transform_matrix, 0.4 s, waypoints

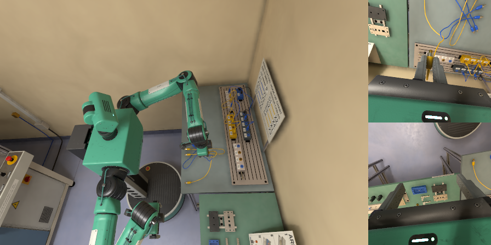R 298 -387 372, 0 0 -100, 0 100 0, 110. L 535 -66 363, 18 0 -98, 2 100 1, 14. Base. Camera 527 -484 1298, -10 55 -83, 99 0 -12
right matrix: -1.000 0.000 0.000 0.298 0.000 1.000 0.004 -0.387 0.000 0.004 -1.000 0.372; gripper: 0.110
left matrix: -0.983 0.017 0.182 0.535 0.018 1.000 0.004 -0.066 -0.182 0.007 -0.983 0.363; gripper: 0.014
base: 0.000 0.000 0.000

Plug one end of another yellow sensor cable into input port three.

right matrix: -1.000 0.000 0.001 0.299 0.000 1.000 0.004 -0.387 -0.001 0.004 -1.000 0.372
left matrix: -0.883 0.014 0.469 0.527 0.019 1.000 0.006 -0.080 -0.469 0.014 -0.883 0.461; gripper: 0.000
